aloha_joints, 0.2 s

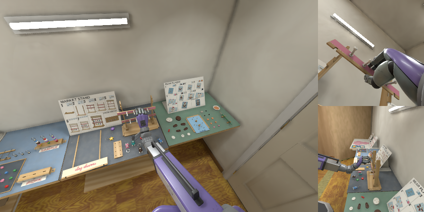R joints -30 65 93 9 60 -9, 696 346 245, 93 36 -5, 5 1 100, 21, tips 15 28 122, 21 64 123, 4 64 122, -12 63 120, -28 60 108. Torso joints 689. Base. Camera 54 174 877, 74 2 -67, 2 -100 0
[-0.521, 1.137, 0.093, 0.153, 1.051, -0.160, 0.22, 0.015, 0.028, 0.122, 0.021, 0.064, 0.123, 0.004, 0.064, 0.122, -0.012, 0.063, 0.120, -0.028, 0.060, 0.108, 0.689, 0.000, 0.000, 0.000]

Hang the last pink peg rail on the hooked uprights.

[-0.509, 1.141, 0.107, 0.156, 1.095, -0.180, 0.06, 0.015, 0.049, 0.114, 0.020, 0.052, 0.120, 0.004, 0.058, 0.120, -0.012, 0.059, 0.119, -0.028, 0.061, 0.108, 0.689, 0.000, 0.000, 0.000]
